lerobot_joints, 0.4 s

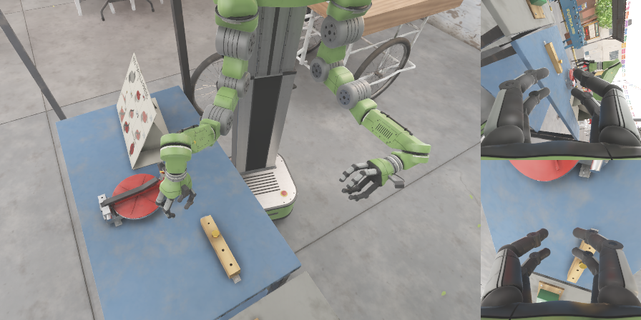R joints 35 2 59 63 116 149 -37, 476 -490 945, 13 -15 -98, -48 86 -19, 37, tips 18 -27 147, 18 27 147, -18 27 147, -18 -27 147. L joints 12 -5 79 20 113 -115 112, 575 57 1011, 15 -95 -28, -30 -31 90, 36, tips 18 26 147, 18 -26 147, -18 -26 147, -18 26 147. Torso joints 684. Base. Camera 949 -434 1768, -59 19 -79, 26 97 4
{"right_j1.pos": 35.1, "right_j2.pos": 1.9, "right_j3.pos": 58.8, "right_j4.pos": 63.4, "right_j5.pos": 116.2, "right_j6.pos": 148.8, "right_j7.pos": -36.9, "right_grip.pos": 30, "right_thumb_x.pos": 18.4, "right_thumb_y.pos": -26.6, "right_thumb_z.pos": 146.5, "right_index_x.pos": 18.4, "right_index_y.pos": 26.7, "right_index_z.pos": 146.6, "right_middle_x.pos": -18.4, "right_middle_y.pos": 26.6, "right_middle_z.pos": 146.6, "right_ring_x.pos": -18.4, "right_ring_y.pos": -26.7, "right_ring_z.pos": 146.6, "left_j1.pos": 12.2, "left_j2.pos": -4.6, "left_j3.pos": 79.2, "left_j4.pos": 20.2, "left_j5.pos": 112.7, "left_j6.pos": -115.4, "left_j7.pos": 111.7, "left_grip.pos": 29, "left_thumb_x.pos": 18.0, "left_thumb_y.pos": 26.2, "left_thumb_z.pos": 147.0, "left_index_x.pos": 18.4, "left_index_y.pos": -26.1, "left_index_z.pos": 146.8, "left_middle_x.pos": -18.4, "left_middle_y.pos": -26.2, "left_middle_z.pos": 146.8, "left_ring_x.pos": -18.4, "left_ring_y.pos": 26.2, "left_ring_z.pos": 147.0, "t1.pos": 684.1, "forward.pos": 0.0, "left.pos": 0.0, "turn_left.pos": 0.0}

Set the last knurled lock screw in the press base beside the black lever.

{"right_j1.pos": 26.1, "right_j2.pos": 10.3, "right_j3.pos": 54.6, "right_j4.pos": 54.4, "right_j5.pos": 118.6, "right_j6.pos": 151.3, "right_j7.pos": -37.5, "right_grip.pos": 29, "right_thumb_x.pos": 18.4, "right_thumb_y.pos": -26.0, "right_thumb_z.pos": 146.7, "right_index_x.pos": 18.4, "right_index_y.pos": 26.4, "right_index_z.pos": 146.6, "right_middle_x.pos": -18.4, "right_middle_y.pos": 25.9, "right_middle_z.pos": 146.5, "right_ring_x.pos": -18.4, "right_ring_y.pos": -25.9, "right_ring_z.pos": 146.5, "left_j1.pos": 12.3, "left_j2.pos": -4.7, "left_j3.pos": 79.2, "left_j4.pos": 20.2, "left_j5.pos": 112.7, "left_j6.pos": -115.5, "left_j7.pos": 111.7, "left_grip.pos": 29, "left_thumb_x.pos": 18.1, "left_thumb_y.pos": 26.1, "left_thumb_z.pos": 147.1, "left_index_x.pos": 18.4, "left_index_y.pos": -25.8, "left_index_z.pos": 147.1, "left_middle_x.pos": -18.4, "left_middle_y.pos": -26.9, "left_middle_z.pos": 146.9, "left_ring_x.pos": -18.4, "left_ring_y.pos": 27.0, "left_ring_z.pos": 147.1, "t1.pos": 684.1, "forward.pos": 0.1, "left.pos": 0.0, "turn_left.pos": 0.0}
